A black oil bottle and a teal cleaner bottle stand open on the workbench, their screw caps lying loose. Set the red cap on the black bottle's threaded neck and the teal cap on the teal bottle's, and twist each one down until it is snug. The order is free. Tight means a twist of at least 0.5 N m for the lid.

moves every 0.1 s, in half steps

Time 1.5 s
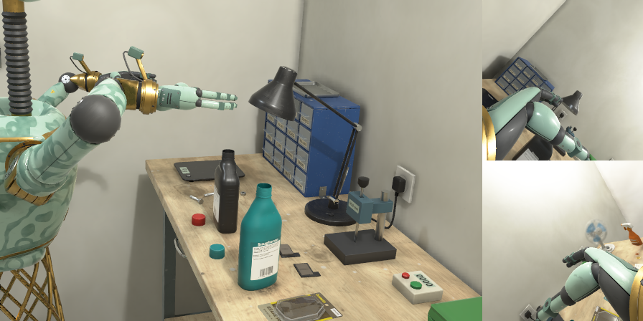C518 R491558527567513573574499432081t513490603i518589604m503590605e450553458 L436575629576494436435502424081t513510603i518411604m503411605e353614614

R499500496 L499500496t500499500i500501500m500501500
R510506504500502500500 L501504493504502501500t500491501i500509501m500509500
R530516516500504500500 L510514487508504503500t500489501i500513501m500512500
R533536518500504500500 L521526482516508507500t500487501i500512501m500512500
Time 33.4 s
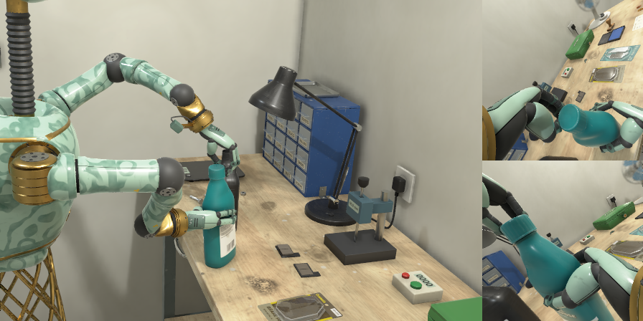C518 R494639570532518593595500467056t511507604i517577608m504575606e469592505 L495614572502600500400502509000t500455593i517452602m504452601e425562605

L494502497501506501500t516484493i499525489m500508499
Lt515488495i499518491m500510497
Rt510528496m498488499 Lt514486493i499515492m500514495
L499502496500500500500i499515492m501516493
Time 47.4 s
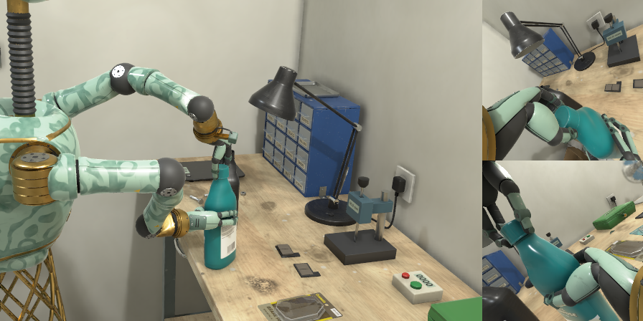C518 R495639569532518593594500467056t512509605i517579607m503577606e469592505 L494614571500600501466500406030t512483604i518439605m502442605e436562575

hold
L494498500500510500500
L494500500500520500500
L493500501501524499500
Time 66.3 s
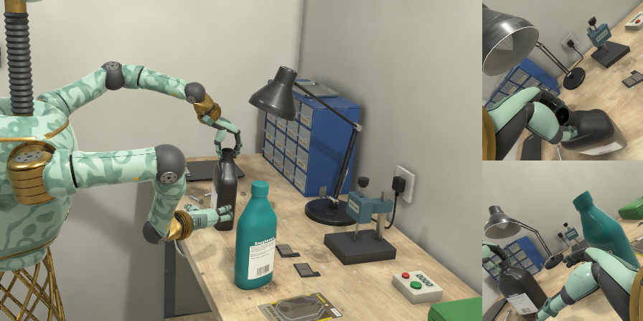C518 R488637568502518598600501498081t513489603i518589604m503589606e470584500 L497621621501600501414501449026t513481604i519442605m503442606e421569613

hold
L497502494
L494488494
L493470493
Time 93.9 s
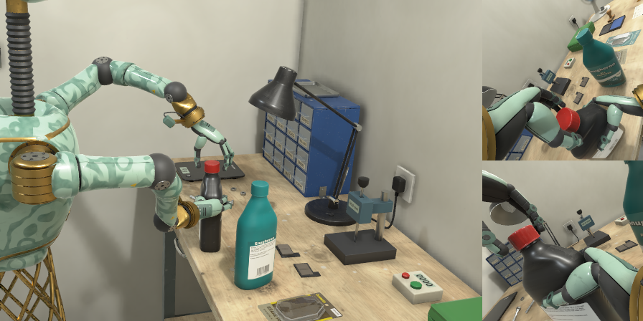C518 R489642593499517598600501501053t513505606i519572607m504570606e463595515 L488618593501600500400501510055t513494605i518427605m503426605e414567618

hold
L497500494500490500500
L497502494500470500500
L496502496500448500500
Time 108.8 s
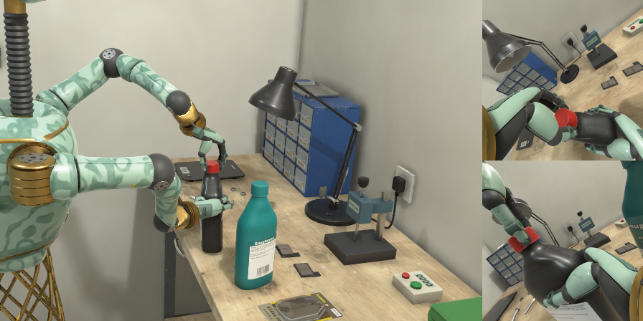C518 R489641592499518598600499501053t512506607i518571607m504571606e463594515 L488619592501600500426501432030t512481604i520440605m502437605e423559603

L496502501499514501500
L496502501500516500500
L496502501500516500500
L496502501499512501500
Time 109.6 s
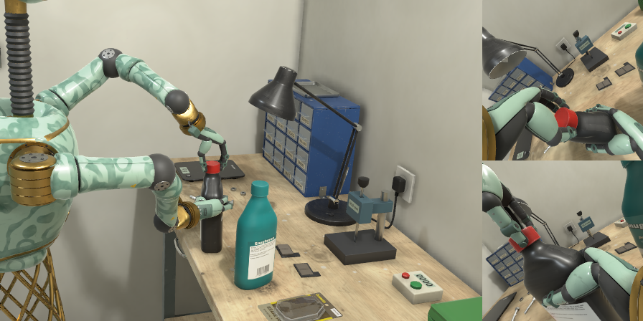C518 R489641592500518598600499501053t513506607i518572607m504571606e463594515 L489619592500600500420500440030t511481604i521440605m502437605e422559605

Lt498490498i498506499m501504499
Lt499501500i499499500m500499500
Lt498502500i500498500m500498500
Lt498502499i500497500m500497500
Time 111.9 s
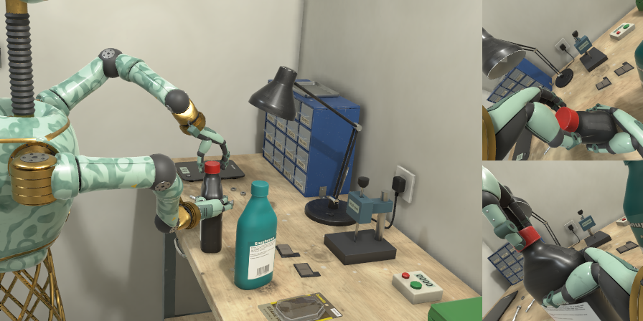C518 R489641592498518598600500502053t513506607i518572607m504571606e464594515 L489619592500600499419500442049t513491604i518429606m503430606e422560606

Lt500495500i500505500m500505500
Lm500506500
Lt500496500i500505500m500506500
Lt500496500i500505500m500506500
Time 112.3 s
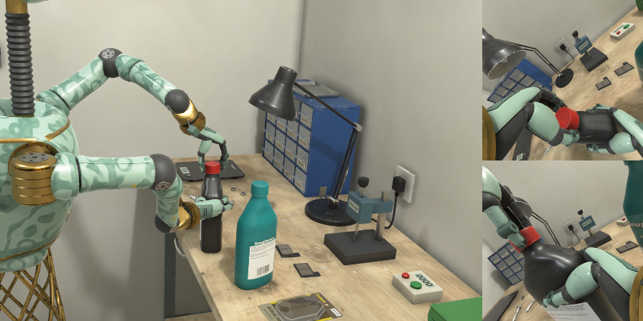C518 R489641592498518598600500502053t513506607i518572607m504571606e464594515 L489619592500600499419500442038t513486604i518435606m503437606e422560606

Lt500496500i500506500m500500499
Lt499500500i500501500m500502499
Lt501484497i499511498m501507498
Lt503471491i499519494m501512496
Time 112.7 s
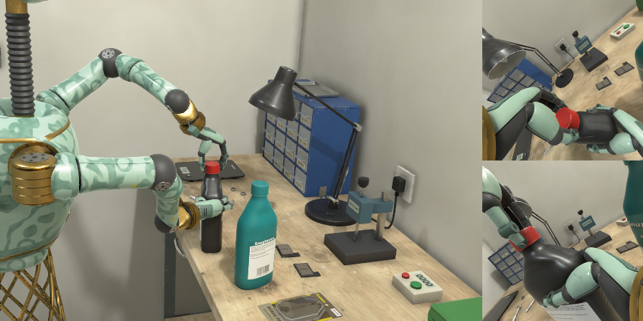C518 R489641592498518598600500502053t513506607i518572607m504571606e464594515 L489619592500600499419500442035t513485605i518437606m503437605e422560606

Lt503470490i499520494
Lt503469489i499521493m500513496
hold
hold
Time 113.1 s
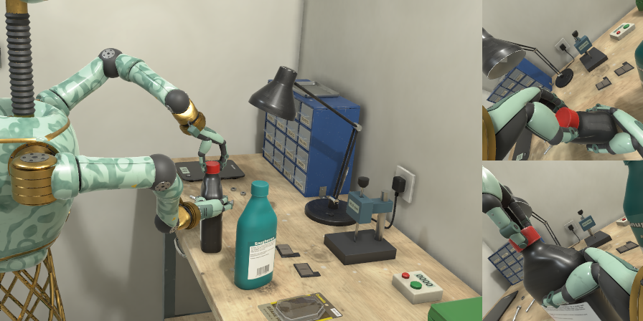C518 R489641592498518598600500502053t513506607i518572607m504571606e464594515 L489619592500600499419500442031t513483604i518439605m503439605e422560606

L494500500500510500500
L496500501500520500500
L494500503500522500500
L494500503500522500500t501468488i499522493
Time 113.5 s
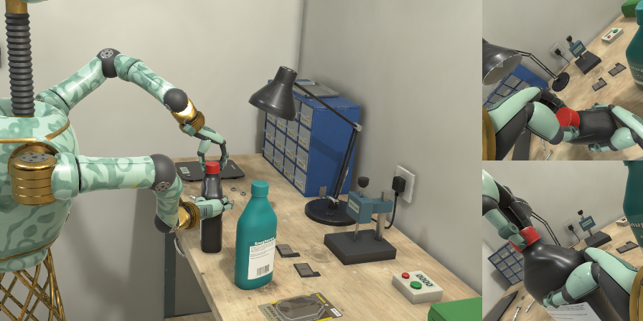C518 R489641592498518598600499502053t513506607i518572607m504571606e464594515 L488619592500600499414500450031t515483604i518439605m502440605e420560609

L496500501500522500500t500464485i499525491m502514495
L497500500500524500500t500461482i499528490m502515495
L497500497500524500500t499459481i499529489
L497500497500522500500t496460481
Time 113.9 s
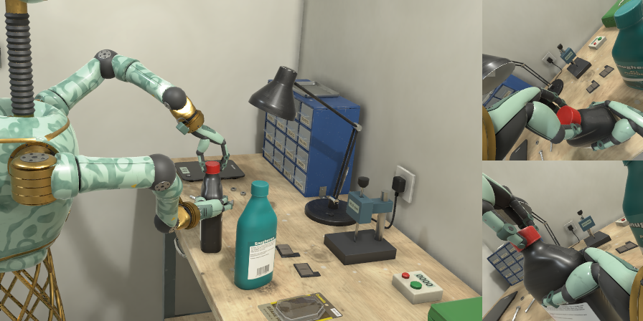C518 R489641592499518598600499501053t513506607i518572607m504571606e464594515 L488619593500600500406500467030t521482604i519439605m503441605e418562612

L494500497500514500500
hold
L496500499500502500500t494460481i505529489
hold
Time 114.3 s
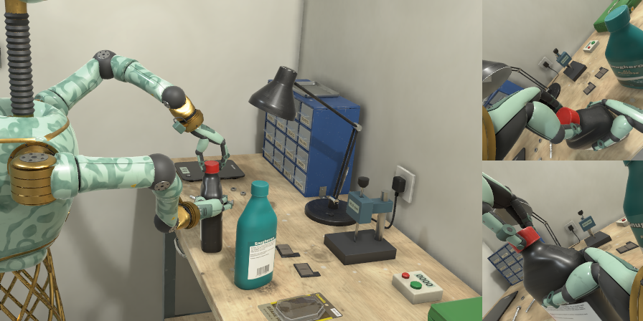C518 R489641592498518598600499502053t513506607i518572607m504571606e464594515 L488619593500600500404500473029t520482604i513439605m502441605e417562613

hold
L497500497500510500500t492460480
L497500497500518500500
L496500499500520500500
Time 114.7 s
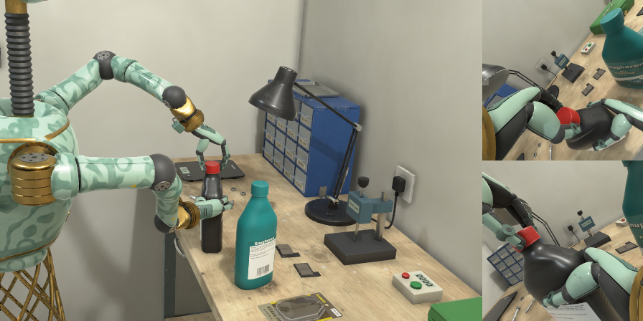C518 R489641592499518598600499501053t513506607i518572607m504571606e464594515 L488619592500600500403500477029t520481604i514438605m502441605e417563613

L496500499500522500500t490461480i503530488m502515494
hold
Lt488461481
hold
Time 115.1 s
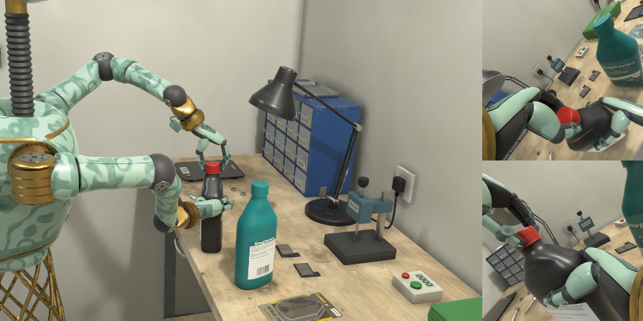C518 R489641592500518598600499500053t513507607i518572607m504571606e463594515 L489619593500600500401500486029t521481604i516438605m502441605e416564614

L496500496500506500500
hold
hold
L494500497500512500500
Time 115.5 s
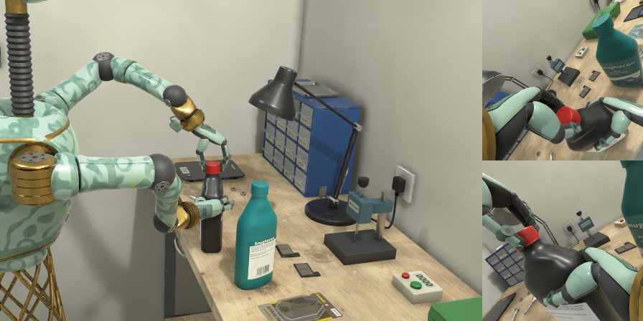C518 R489641592500518598600499500053t513507607i518572607m504571606e463595515 L489619593500600500401500486029t521481604i516438605m502441605e416564615

L494500497500516500500
L494500497500514500500
hold
hold
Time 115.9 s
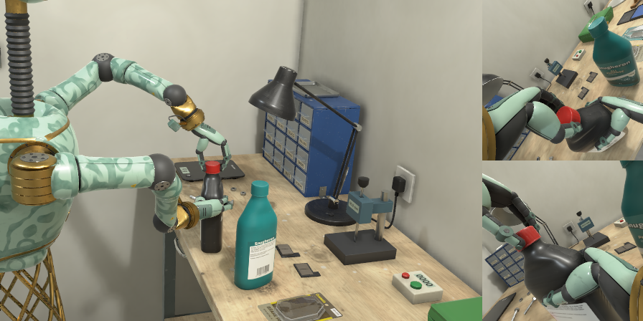C518 R489641592500518598600499500053t513507607i518572607m504572606e463595515 L489619593500600500400500492029t522481604i516438605m502441605e415564615

Lt490467487i501525492m502511496
Lt495489498i501508499m501504499
Lt500501500i500499500m500499500
Lt498502500i499498500m500498500
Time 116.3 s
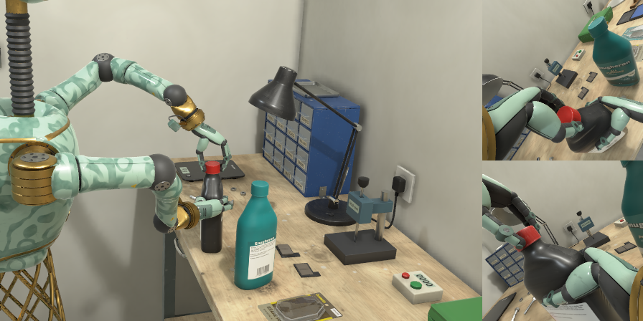C518 R489642592500518598600499500053t513507607i518572607m504571606e463595515 L489619593500600500400500493030t525482604i517437606m502441605e415564615

Lt497503500i499497500m500496500
Lt498504500i499497500m500496500
Lt494513500i500488500m501488500
Lt492512501i501489500m501488500
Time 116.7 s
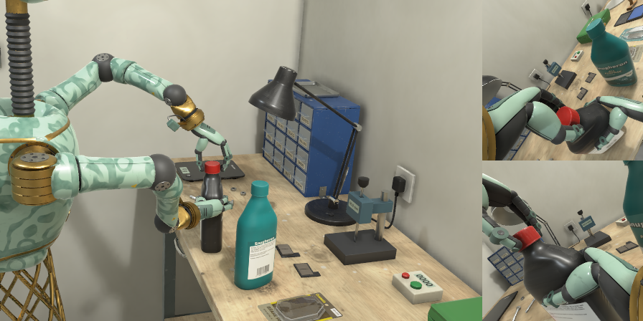C518 R489641592498518598600499502053t513507607i518572607m504571606e464594515 L488619593500600500400500494042t522487604i516431606m502434605e415565616

Lt492508501i501495500m501492500
Lt495502500i501501500
Lt497500500
Lt498499500
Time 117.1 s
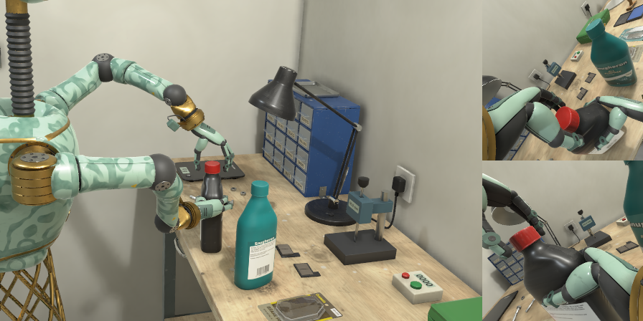C518 R489641592498518598600500502053t513507607i518572607m504571606e464594515 L488619593500600500400500494056t514495605i517426606m503426605e415565616

hold
hold
hold
Lt500497500i500501500m500504500
Lt500496500i500502500m500505500
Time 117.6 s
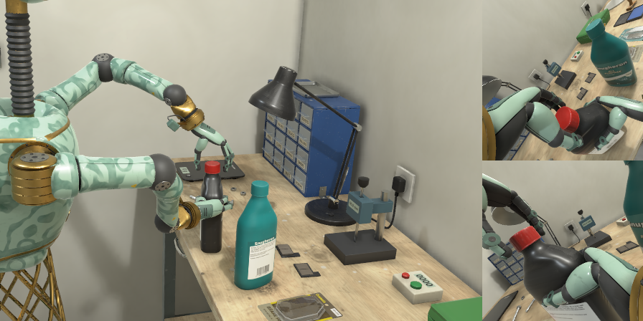C518 R489641592498518598600500502053t513507607i518572607m504571606e464594515 L488619593500600500400500494055t513494605i517427606m503427605e415565616

Lm500505500
Lt500496500i500503500m500505500
Lt500496500m500505500
Li500502500m500505500
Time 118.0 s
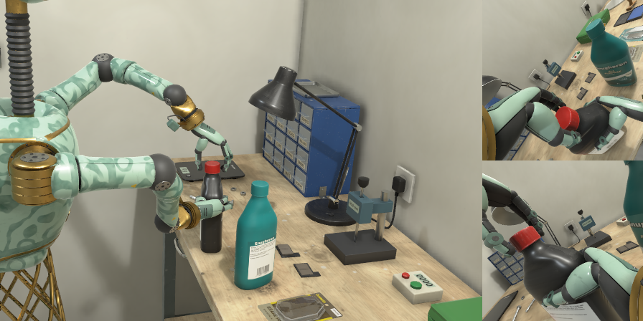C518 R489641592498518598600500502053t513507607i518572607m504571606e464594515 L488619593500600500400500494045t513489605i517430606m503434605e415565616

Lt500496500i500503500m500505500
Lt499496500i500504500m500505500
Lt499496500m500501500
Lt500496500i500505500
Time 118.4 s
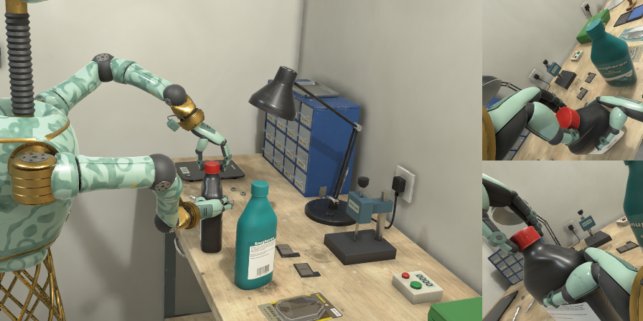C518 R489641592498518598600500502053t513507607i518572607m504571606e464594515 L488619593500600500400500494038t513486605i517433606m503437606e415565616

Lt500501500i500506500
Lt500501500i501506500
Lt500494499i500504499m500503499
Lt501482496i500511497m500506498
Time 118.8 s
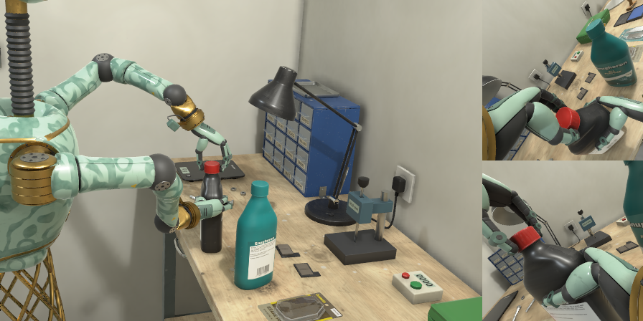C518 R489641592498518598600500502053t513507607i518572607m504571606e464594515 L488619593500600500400500494036t513485605i518437606m503437605e415565616

Lt501481496i500511497m500506498
Lt501480495i500514497m501507498
Lt501479494m501507498
Lt501480495i499514497
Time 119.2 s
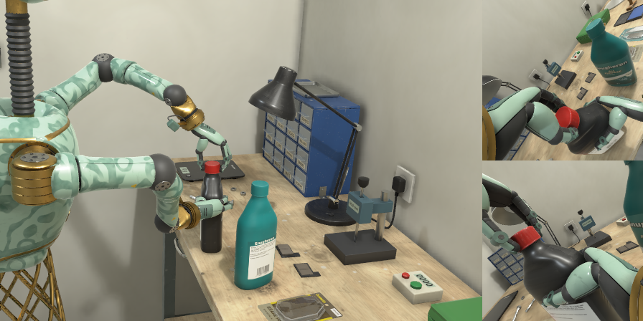C518 R489641592498518598600500502053t513507607i518572607m504571606e464594515 L488620593500600500400500494032t513483604i518438605m503438605e415565616

Lt502477494i499516496m500508498
Lt502474492i499518495m500509497
Lt502472490i499520494m500510497
Lm501510497
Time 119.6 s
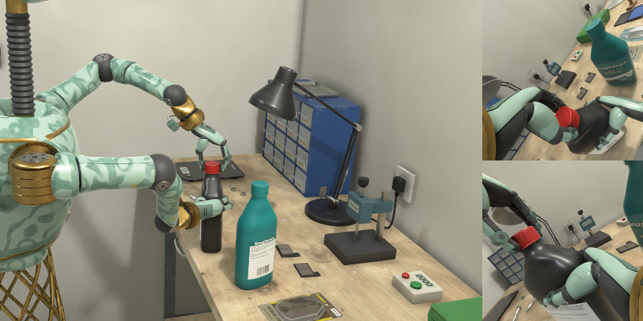C518 R489641592498518598600500502053t513507607i518572607m504571606e464594515 L488619593500600500400500494032t513482604i519438605m503438605e415565616

L496498496
Li498520494
hold
hold
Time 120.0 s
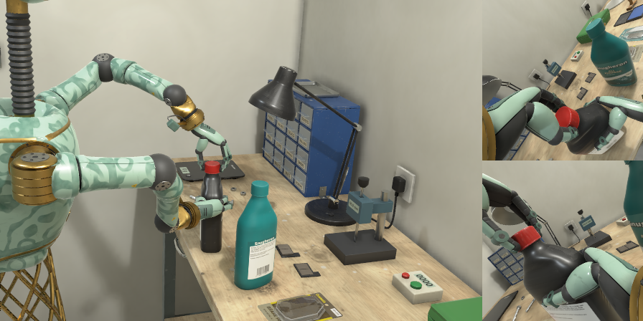C518 R489641592498518598600500502053t513507607i518572607m504571606e464594515 L488620593500600500400500494032t513482604i518438605m503438605e415565616

Rt500508500i500497500m500494499
Rt501500500i500501500m500499500 L496498496
Rt500499500i500502500m500502500
Rt500498500i500503501m500503500
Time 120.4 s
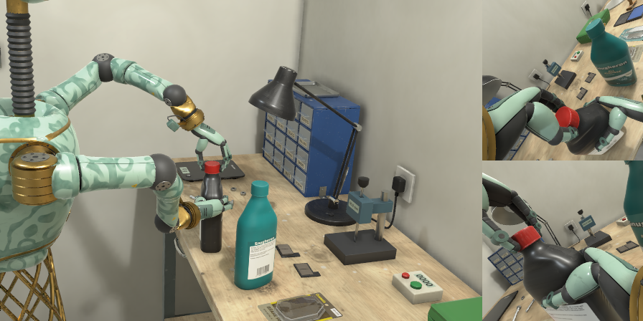C518 R489642592498518598600500502056t513504606i518574607m504572606e464594515 L488620593500600500400500494032t513482604i518438605m503438605e415564616

Rt500498500i500503501m500504500
Rt500498500i500501500m500504500
Rt500499500
Ri500495501m500501500
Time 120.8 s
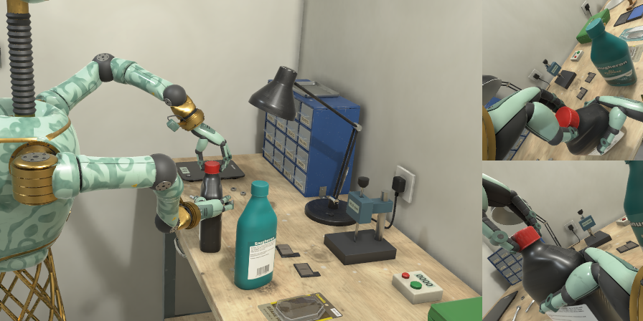C518 R489642592498518598600500502068t513498606i518581607m504577606e464594515 L488620593500600500400500494032t513482604i518438605m503438605e415564616

Rt500503501i500495501
Ri500495501
Rt501505501i500494501
Rt501507502
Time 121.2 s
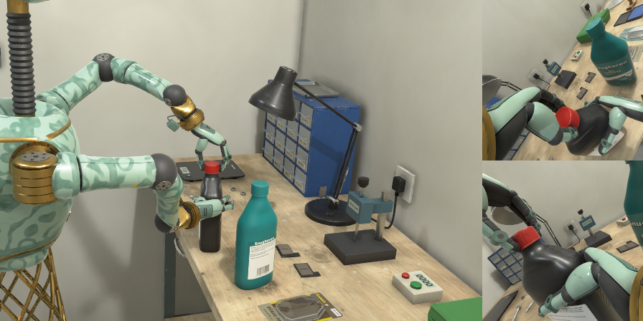C518 R489642593498518598600500502070t512496605i518580607m504577606e464594515 L488620593500600500400500494032t513482604i518438605m503438605e415564616

Rt501508502i500493501
Rt501509502i500493501
Rt501511502i500492501
Rt501511502
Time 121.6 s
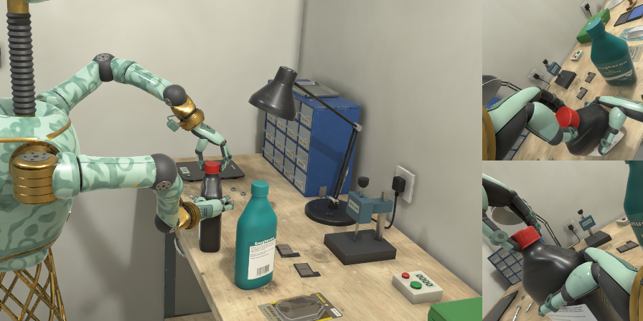C518 R489642592498518598600500502069t512497605i518580607m504577606e464594515 L488620593500600500400500494032t513482604i518438605m503438605e415564616

Rt501512502i500491501
R497496486t501506501i500497500m500511499
R496492467t501502501i500501500m500513500
R497488443t501498500i500504499
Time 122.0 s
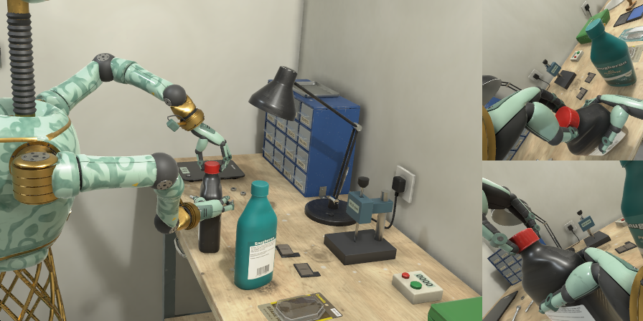C518 R489641590498518598600500502070t513499606i518579607m503585606e465593513 L488620593500600500400500495032t513482604i518438605m503438605e415564615

R499486422t500495499i500507498
R500486418t500492498i500508498 L499488501
R499486422t499493498i500507498m500500499 L499470510500498500500
R497488435t499495498 L503464531500492500500
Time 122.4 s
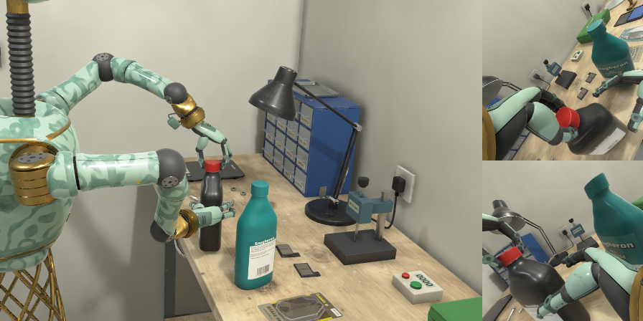C518 R490638573498518598600500502081t513493604i518587605m503589606e469587502 L489617594499600500400499494032t513482604i518438605m503438605e414564616

R496490451 L507468561500482500500
R496494467t500498499 L511482582501476499500
L513494589501474499500
R499498496t500499500 L513500578501478499500
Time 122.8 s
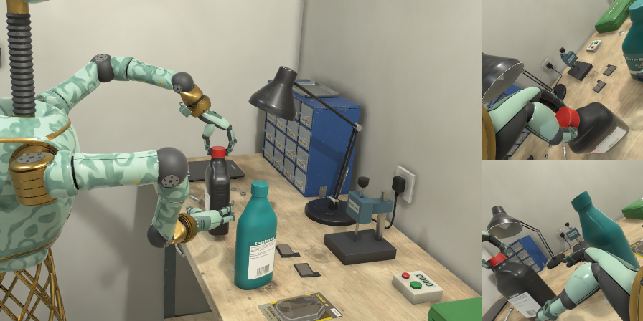C518 R489637566498518598600500502081t513490603i518589604m503589605e471585497 L492614611499600499402499478032t513482604i518438605m503438605e414566617

L513508555501484499500
L513512530
L511516511503496500500
R496498493 L507512499
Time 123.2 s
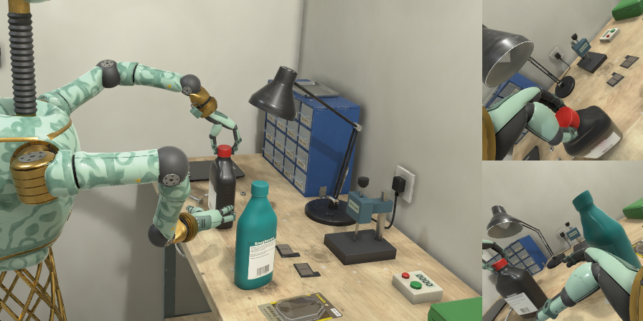C518 R490637567498518598600500502081t513489603i518589604m503589605e471584497 L495618621499600499405499470032t512482604i518438605m503438605e417569617

L500502494501500499500
hold
hold
hold
